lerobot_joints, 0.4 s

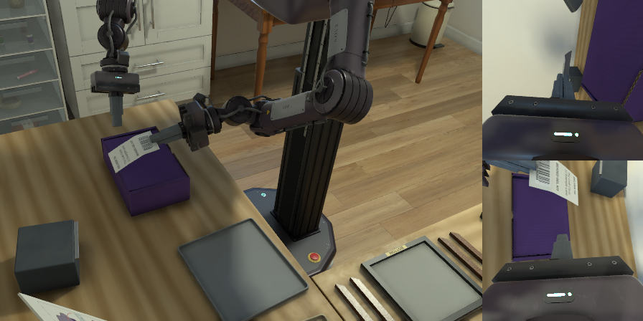R joints 89 24 -125 85 -16 6 60, 555 25 939, 21 59 -78, 97 0 26, 0. L joints 38 45 -109 102 76 -32 -48, 502 159 959, 98 -7 -18, -17 1 -98, 0. Torso joints 843. Base. Camera 788 1008 1623, -41 -66 -63, -88 48 7
{"right_j1.pos": 88.8, "right_j2.pos": 24.1, "right_j3.pos": -124.7, "right_j4.pos": 85.0, "right_j5.pos": -16.3, "right_j6.pos": 6.4, "right_j7.pos": 60.0, "right_grip.pos": 0, "left_j1.pos": 37.7, "left_j2.pos": 44.7, "left_j3.pos": -108.9, "left_j4.pos": 102.5, "left_j5.pos": 75.9, "left_j6.pos": -32.3, "left_j7.pos": -47.7, "left_grip.pos": 0, "t1.pos": 843.0, "forward.pos": 0.0, "left.pos": 0.0, "turn_left.pos": 0.0}

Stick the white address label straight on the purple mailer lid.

{"right_j1.pos": 88.8, "right_j2.pos": 24.0, "right_j3.pos": -124.7, "right_j4.pos": 84.8, "right_j5.pos": -16.3, "right_j6.pos": 6.6, "right_j7.pos": 60.0, "right_grip.pos": 0, "left_j1.pos": 20.4, "left_j2.pos": 31.6, "left_j3.pos": -94.1, "left_j4.pos": 97.3, "left_j5.pos": 80.2, "left_j6.pos": -26.4, "left_j7.pos": -62.6, "left_grip.pos": 0, "t1.pos": 842.3, "forward.pos": 0.0, "left.pos": 0.0, "turn_left.pos": 0.0}
